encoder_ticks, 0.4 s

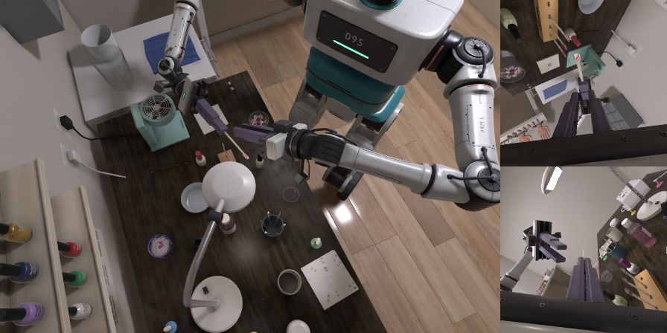R joints 55 75 -75 98 -5 54 -45, 459 -191 224, 22 97 -10, 41 -19 -89, 1. L joints 88 32 -90 105 -70 29 126, 448 -123 270, 8 -88 -46, 88 -16 44, 20. Torso joints 326. Base. Camera 755 174 994, -30 -27 -91, -61 79 -4
2672,2902,1189,3159,1987,2661,1541,1,3052,2408,1025,3244,1250,2381,3478,20,326,0,0,2048

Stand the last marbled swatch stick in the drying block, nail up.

2672,2902,1189,3160,1987,2661,1541,0,3024,2393,1024,3217,1250,2376,3446,20,326,0,0,2048
